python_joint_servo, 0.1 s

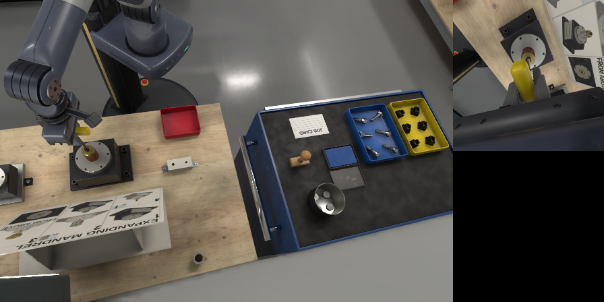R joints 70 34 66 0 80 76, 231 -474 245, 0 0 -100, 56 -83 0, 17. Torso joints 531. Base. Camera 631 -583 936, -9 39 -92, 84 52 14
arm.servo_j([1.223, 0.590, 1.156, -0.003, 1.393, 1.325])
arm.gripper.move(0.017)
torso.move(0.531)
base.move(0.000, 0.000, 0.000)

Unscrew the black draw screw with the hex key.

arm.servo_j([1.220, 0.588, 1.174, -0.001, 1.374, 1.324])
arm.gripper.move(0.000)
